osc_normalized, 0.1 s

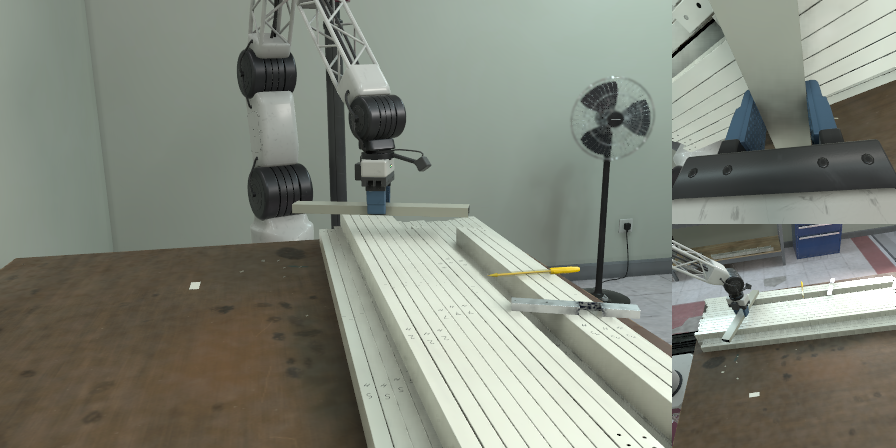R 523 195 141, 0 0 -100, 92 -38 0, 39. Camera 1823 -54 411, -97 12 -23, 13 99 -3

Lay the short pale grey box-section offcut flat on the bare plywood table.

[0.030, -0.052, 0.021, 0.000, 0.000, 0.000, 0.99]
